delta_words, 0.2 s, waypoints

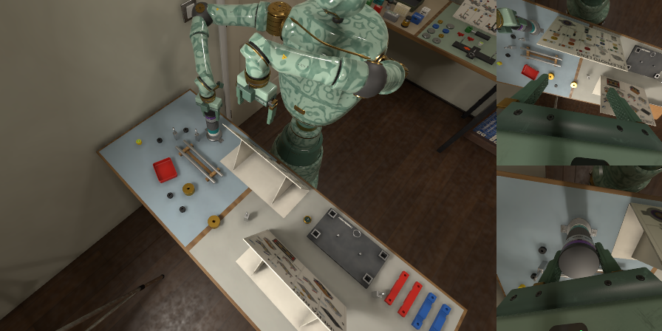R -154 1002 825, 1 100 0, 92 -1 -40, 59. L 36 647 560, 0 100 0, 76 0 -65, 110. Base. Camera 1941, 2 87 49, 100 -2 0

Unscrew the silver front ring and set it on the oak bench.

R up 4 ccw 24 close 10 L right 0 tipaway 0 B500500500
